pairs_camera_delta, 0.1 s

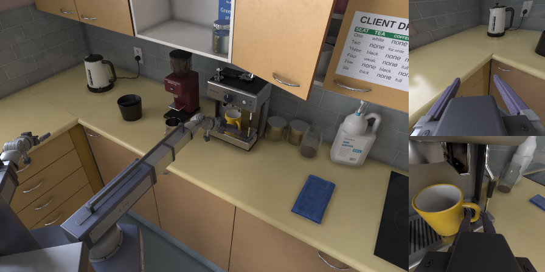R 167 -31 1399, 81 16 56, 38 59 -71, 25. L -811 0 1357, -18 -21 96, 98 -13 15, 80. Camera 1906, 0 -76 -65

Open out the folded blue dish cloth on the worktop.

R: position x=-27 y=+5 z=-10 rotation rx=-0.1 ry=+0.4 rz=-0.9 | L: position x=+0 y=+0 z=+0 rotation rx=+0.1 ry=+0.0 rz=+0.0
